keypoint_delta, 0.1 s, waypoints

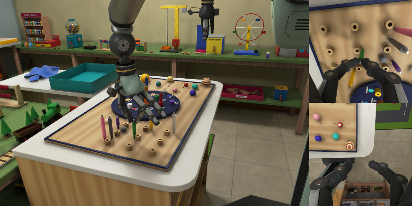R 253 184 1252, 0 100 0, 29 0 96, 31, tips 0 -25 145, 23 102 129, 0 23 146, -23 102 129. L -79 350 694, 7 100 -5, -85 9 52, 3, tips 0 11 146, 23 -102 129, 0 -10 147, -23 -102 129. Base. Camera 435, -1 40 92, 100 3 0

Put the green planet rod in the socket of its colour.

R500500500498500496501500504t500500500i500500500m500500500r500500500 L501497500502500499494501503t500494496i500506505m500511494r500505505 B499500500
